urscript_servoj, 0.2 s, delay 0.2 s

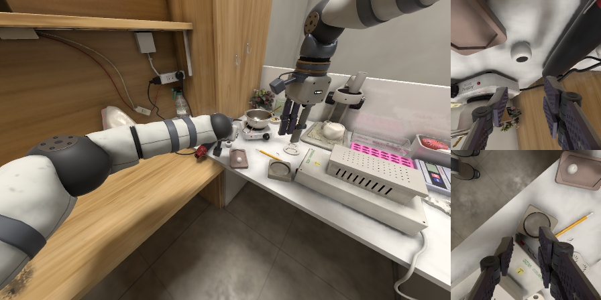R joints 168 13 15 79 -20 -71 97, 480 -234 941, 0 0 -100, 100 9 0, 30. L joints 111 0 82 62 -137 -51 56, 661 -85 838, 79 -23 -57, 38 91 17, 43. Torso joints 384. Camera 147 -10 1156, 78 -10 -61, -12 -99 0
servoj([2.9286, 0.2348, 0.2603, 1.3838, -0.3541, -1.2392, 1.6925]) # right
rq_move(190) # right
servoj([1.9302, -0.0052, 1.4313, 1.0864, -2.3922, -0.8838, 0.9833]) # left
rq_move(163) # left
set_torso([0.384])

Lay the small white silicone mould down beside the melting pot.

servoj([2.9317, 0.2342, 0.2604, 1.3844, -0.3544, -1.2397, 1.6932]) # right
servoj([2.0214, 0.0531, 1.4766, 1.2207, -2.3232, -0.9863, 0.9691]) # left
